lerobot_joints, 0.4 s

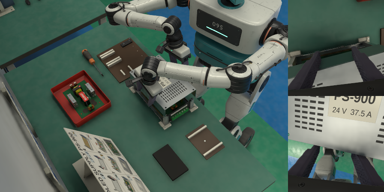R joints 81 40 -72 139 -91 89 -67, 288 -67 115, 6 26 -96, -24 -93 -26, 73. L joints 100 -2 -97 67 -69 75 -128, 471 -125 116, -6 -25 -97, -24 -94 26, 72. Torso joints 302. Base. Camera 1035 475 1267, -40 -43 -81, -65 75 -8
{"right_j1.pos": 81.2, "right_j2.pos": 39.6, "right_j3.pos": -71.9, "right_j4.pos": 139.1, "right_j5.pos": -90.5, "right_j6.pos": 89.0, "right_j7.pos": -67.2, "right_grip.pos": 57, "left_j1.pos": 99.8, "left_j2.pos": -1.9, "left_j3.pos": -97.0, "left_j4.pos": 67.0, "left_j5.pos": -69.4, "left_j6.pos": 74.9, "left_j7.pos": -127.6, "left_grip.pos": 56, "t1.pos": 301.8, "forward.pos": 0.0, "left.pos": 0.0, "turn_left.pos": 0.0}

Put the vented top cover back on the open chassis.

{"right_j1.pos": 81.3, "right_j2.pos": 40.3, "right_j3.pos": -71.7, "right_j4.pos": 139.1, "right_j5.pos": -90.5, "right_j6.pos": 89.5, "right_j7.pos": -67.5, "right_grip.pos": 57, "left_j1.pos": 99.8, "left_j2.pos": -2.4, "left_j3.pos": -96.8, "left_j4.pos": 67.2, "left_j5.pos": -69.2, "left_j6.pos": 75.0, "left_j7.pos": -127.0, "left_grip.pos": 56, "t1.pos": 302.0, "forward.pos": 0.0, "left.pos": 0.0, "turn_left.pos": 0.0}
